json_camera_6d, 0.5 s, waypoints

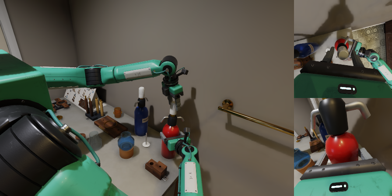R 127 192 877, -28 -28 92, 96 -10 26, 89. L 136 35 796, 21 83 52, 41 41 -81, 56. Base. Camera 700, 3 -90 -44
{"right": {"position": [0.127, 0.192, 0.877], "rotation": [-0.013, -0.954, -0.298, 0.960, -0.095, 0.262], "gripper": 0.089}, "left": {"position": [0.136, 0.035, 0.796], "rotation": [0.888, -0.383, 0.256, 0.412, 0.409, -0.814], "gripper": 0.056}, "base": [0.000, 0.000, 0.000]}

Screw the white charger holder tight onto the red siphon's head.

{"right": {"position": [0.127, 0.191, 0.877], "rotation": [-0.012, -0.954, -0.298, 0.960, -0.094, 0.262], "gripper": 0.072}, "left": {"position": [0.135, 0.033, 0.794], "rotation": [0.212, -0.449, 0.868, 0.977, 0.116, -0.179], "gripper": 0.056}, "base": [0.000, 0.000, 0.000]}
